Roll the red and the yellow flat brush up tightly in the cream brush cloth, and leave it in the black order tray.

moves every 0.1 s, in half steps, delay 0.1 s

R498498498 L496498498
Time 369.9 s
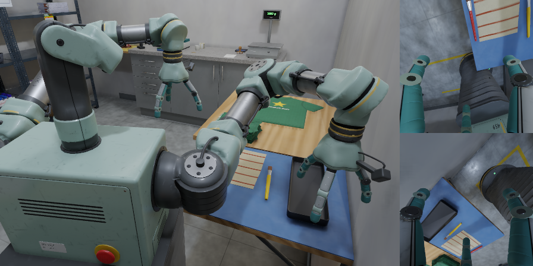C529 R569601361500600500401500514142t500418647i571541647m429541647e543554423 L478586453500600500599500486142t500582647i571459647m429459647e410534438

hold
hold
hold
R496496498
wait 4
Rt500501500i499500500m501500500
R498498498500502500500t500509500i492496500m508496500
R498498498500504500500t500512500i490494500m510494500
Rt500511500i491494500m509494500
Rt500508499i491495499m509495499
Rt500506500i491495500m509495500
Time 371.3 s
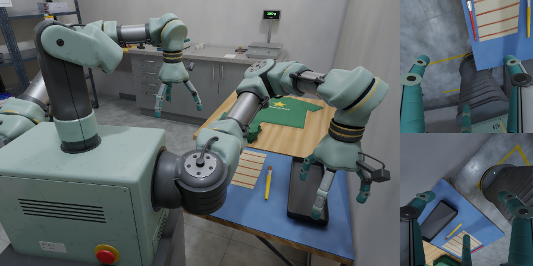C529 R570601361500600500401500515125t500430647i561535647m439535647e543554423 L478586453500600500599500486142t500582647i571459647m429459647e410534438

Rt500505500i491495500m509495500
Rt500506500i490494500m510494500
Rt500507500i490494500m510494500
Rt500508500i490494500m510494500
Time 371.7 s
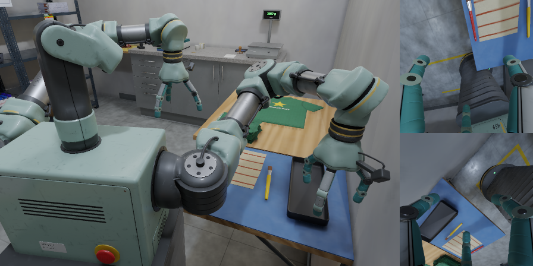C529 R570601361500600500401500516104t500437647i550529647m450529647e543555423 L478586453500600500599500486142t500582647i571459647m429459647e410534438

R496496498t500508500i490494498m510494498
R496494496t500508500i490494494m510494494
Rt500508500i490494491m510494491
Rt500508500i489493488m511493488
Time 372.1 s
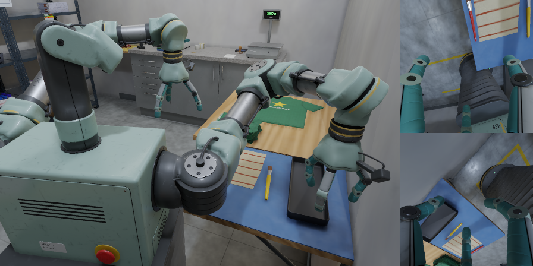C529 R569601361500600500401500516077t500447647i538522645m462522645e543554423 L478586453500600500599500486142t500582647i571459647m429459647e410534438

R496496498t500511494i490494491m510494491
Rt500512491i491495495m509495495
Rt500512488i492496498m508496498
Rt500512491
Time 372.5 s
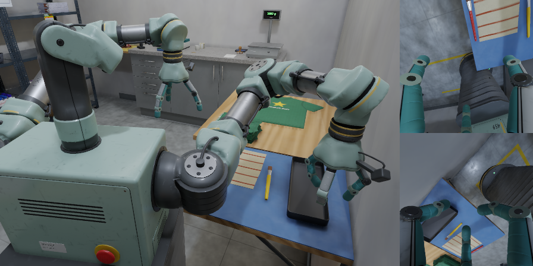C529 R569601360500600500401500516049t500460642i525514633m475514633e543554423 L478586453500600500599500486142t500582647i571459647m429459647e410534438

Rt500509495i496498500m504498500 B500501499
Rt500507498 B502503495
Rt500505499 B504507489
Rt500505500 B506511483
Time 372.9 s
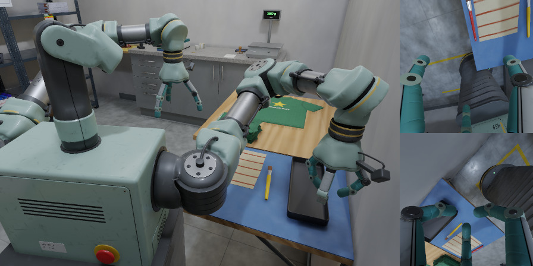C529 R569601360500600500401500516032t500472633i519511633m481511633e543554423 L479585453500600500599500486142t500582647i571459647m429459647e410534439

Rt500496501i498499499m502499499 B507515477
Rt500503500i500500499m500500499 B510519470
Ri501500500m499500500 B512523464
Ri501500500m499500500 B514526459
